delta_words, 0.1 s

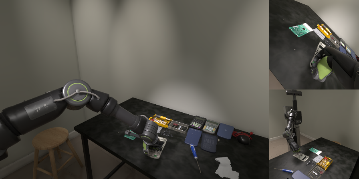R 66 553 599, -12 99 -6, 44 11 89, 0, tips 18 40 97, 22 60 96, 6 50 67, -12 46 60, -26 44 55. Camera 567, 0 35 94, 100 0 0

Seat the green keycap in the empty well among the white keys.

R right 1 down 2t500501499i500499499m500500501r500500500l500500501
